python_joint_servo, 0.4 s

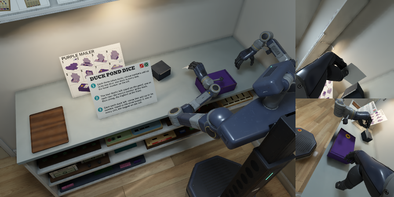R joints 54 86 -65 68 103 -99 -61, 513 -310 162, -4 -14 -99, 19 97 -15, 79, tips 15 0 124, 21 94 125, 4 94 125, -13 95 122, -27 96 107. L joints 18 56 -86 94 -45 -82 86, 619 43 187, 89 16 -42, -42 -7 -91, 0, tips 15 -44 123, 21 -54 125, 4 -54 125, -12 -50 121, -28 -50 109. Torso joints 483. Base. Camera -387 746 1290, 60 -22 -77, -36 -93 -1
right.servo_j([0.942, 1.493, -1.132, 1.189, 1.792, -1.730, -1.066])
right.gripper.move(0.079)
right.move_thumb(0.015, 0.000, 0.124)
right.move_index(0.021, 0.094, 0.125)
right.move_middle(0.004, 0.094, 0.125)
right.move_ring(-0.013, 0.095, 0.122)
right.move_little(-0.027, 0.096, 0.107)
left.servo_j([0.319, 0.977, -1.502, 1.637, -0.792, -1.428, 1.504])
left.gripper.move(0.000)
left.move_thumb(0.015, -0.044, 0.123)
left.move_index(0.021, -0.054, 0.125)
left.move_middle(0.004, -0.054, 0.125)
left.move_ring(-0.012, -0.050, 0.121)
left.move_little(-0.028, -0.050, 0.109)
torso.move(0.483)
base.move(0.000, 0.000, 0.000)

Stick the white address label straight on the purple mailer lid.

right.servo_j([0.941, 1.496, -1.131, 1.187, 1.793, -1.732, -1.065])
right.gripper.move(0.080)
right.move_thumb(0.015, -0.001, 0.124)
right.move_little(-0.027, 0.095, 0.107)
left.servo_j([0.102, 0.959, -1.497, 1.640, -0.818, -1.546, 1.472])
left.move_thumb(0.017, -0.061, 0.116)
left.move_index(0.020, -0.042, 0.120)
left.move_middle(0.004, -0.047, 0.122)
torso.move(0.481)
